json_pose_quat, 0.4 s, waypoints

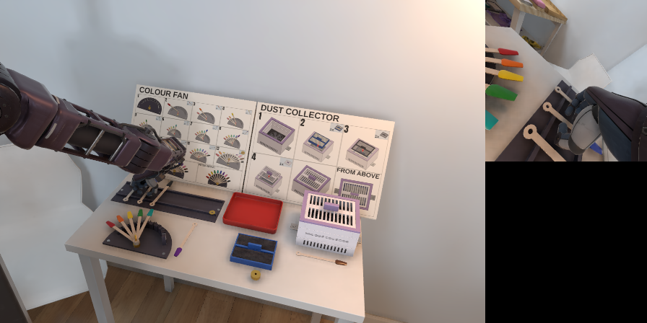R 347 -498 10, 0 1 -100, 80 60 0, 8, tips 15 25 91, 15 54 92, 5 36 62, -8 34 55, -18 32 50. Base. Camera -502 -142 722, 63 -56 -55, -64 -76 5
{"arm": {"position": [0.347, -0.498, 0.010], "rotation": [0.003, -0.449, -0.893, -0.002], "gripper": 0.008, "thumb": [0.015, 0.025, 0.091], "index": [0.015, 0.054, 0.092], "middle": [0.005, 0.036, 0.062], "ring": [-0.008, 0.034, 0.055], "little": [-0.018, 0.032, 0.050]}, "base": [0.000, 0.000, 0.000]}

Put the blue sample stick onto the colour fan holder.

{"arm": {"gripper": 0.001, "thumb": [0.015, 0.030, 0.091], "index": [0.016, 0.043, 0.092]}}
